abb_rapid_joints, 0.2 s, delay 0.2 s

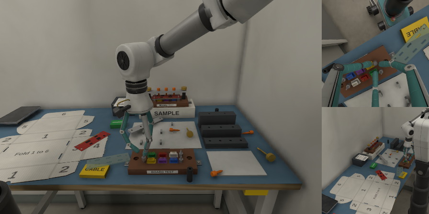R joints 75 82 -113 128 -118 63 -161, 252 -314 72, 0 0 -100, 83 56 0, 21, tips 0 -17 200, 14 9 199, -15 8 200. Torso joints 529. Base. Camera -218 -435 435, 91 11 -41, 10 -99 -4
MoveAbsJ [74.6,82.1,-112.6,128.2,-117.6,62.8,-160.8], vmax, fine, tool0;
g_MoveTo 20.7;
Set_thumb [0.0,-16.9,199.8];
Set_index [14.1,8.5,199.5];
Set_middle [-14.6,8.4,199.8];
Set_torso [529.3];
Set_base [0.0,0.0,0.0];

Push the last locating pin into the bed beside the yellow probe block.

MoveAbsJ [73.7,81.1,-113.0,127.2,-118.5,61.8,-160.2], vmax, fine, tool0;
g_MoveTo 20.2;
Set_thumb [0.0,-16.8,199.8];
Set_index [14.2,8.9,199.4];
Set_middle [-14.4,8.4,199.8];
Set_base [0.0,0.1,0.0];
